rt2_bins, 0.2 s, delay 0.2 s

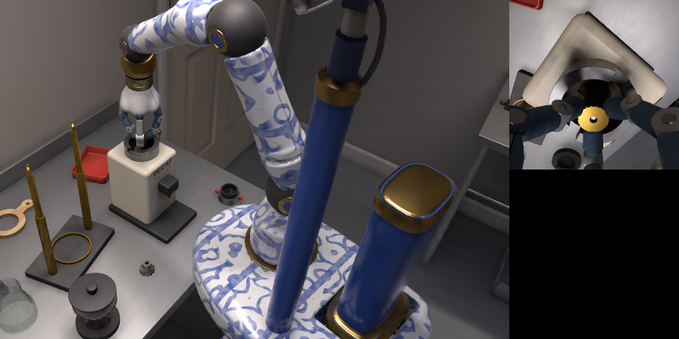R 476 42 254, 1 0 -100, -95 -32 -1, 20, tips 0 -18 146, 15 9 146, -17 8 146. Base. Camera -325 655 1073, 44 -60 -67, -74 -67 11

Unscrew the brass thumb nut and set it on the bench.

0 128 127 128 128 130 211 247 128 129 128 127 127 127 129 128 127 128 128 128
